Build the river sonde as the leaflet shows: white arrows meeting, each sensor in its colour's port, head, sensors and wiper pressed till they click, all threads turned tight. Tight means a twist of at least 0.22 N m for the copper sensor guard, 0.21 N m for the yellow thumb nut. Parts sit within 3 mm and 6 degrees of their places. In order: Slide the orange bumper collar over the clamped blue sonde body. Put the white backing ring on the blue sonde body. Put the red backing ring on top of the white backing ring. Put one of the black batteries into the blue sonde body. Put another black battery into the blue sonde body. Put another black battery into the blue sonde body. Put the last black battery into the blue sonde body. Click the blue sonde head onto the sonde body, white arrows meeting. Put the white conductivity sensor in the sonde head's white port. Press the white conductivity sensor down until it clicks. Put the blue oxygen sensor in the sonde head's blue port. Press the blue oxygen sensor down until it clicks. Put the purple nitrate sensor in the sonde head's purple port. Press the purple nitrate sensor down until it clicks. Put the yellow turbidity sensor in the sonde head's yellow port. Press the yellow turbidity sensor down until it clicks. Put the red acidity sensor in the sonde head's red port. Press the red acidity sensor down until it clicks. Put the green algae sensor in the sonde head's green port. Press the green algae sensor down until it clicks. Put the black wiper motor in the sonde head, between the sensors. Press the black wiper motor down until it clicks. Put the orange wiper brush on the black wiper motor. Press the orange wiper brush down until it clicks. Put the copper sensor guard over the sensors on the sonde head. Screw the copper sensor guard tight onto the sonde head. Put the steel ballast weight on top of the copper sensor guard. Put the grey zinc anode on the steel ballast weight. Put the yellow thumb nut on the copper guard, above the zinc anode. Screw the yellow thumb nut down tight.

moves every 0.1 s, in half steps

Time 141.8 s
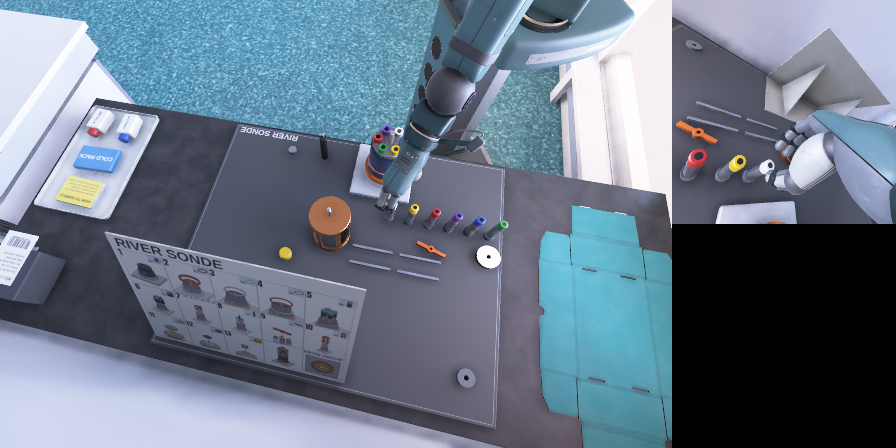C569 R527650319500600500433500426032t515524624i524570625m507571625e578525381

R498528501
R497530499
R500524500
R500512500
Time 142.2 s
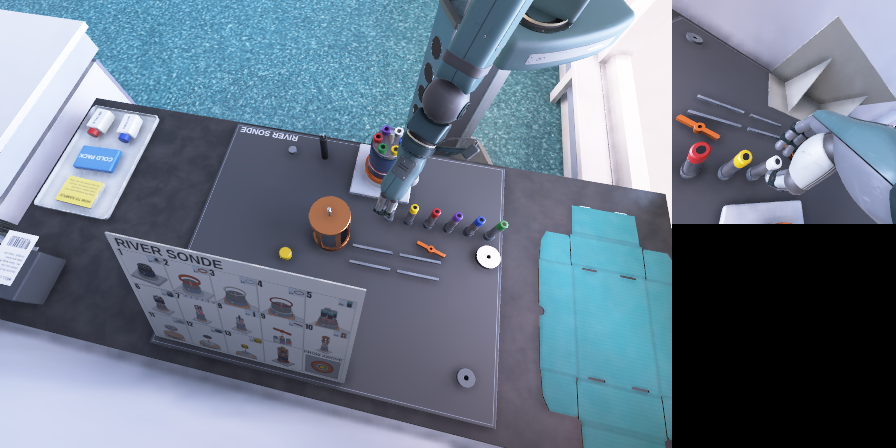C569 R527656319500600500433500426032t515524624i524570625m507571625e575529378

hold
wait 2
Rt500504500i500496500m500496500
hold
Ri500496500
